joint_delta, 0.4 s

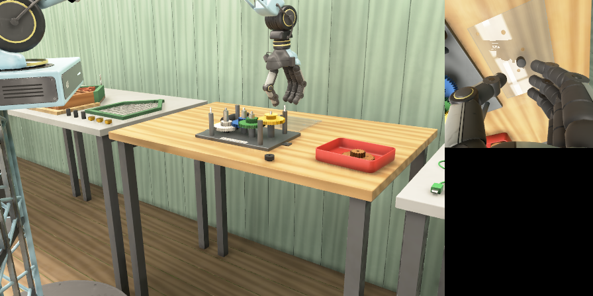R joints -21 57 2 72 -2 48 7, 841 319 96, 5 2 -100, 96 29 6, 41, tips 0 -35 176, 30 29 178, 0 29 178, -30 29 178. Torso joints 544. Base. Camera 354 -1092 387, 17 94 -30, 98 -19 -3

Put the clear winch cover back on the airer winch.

R479531480466512502567499t500502500i500502500m500502500r500501500 B500500500
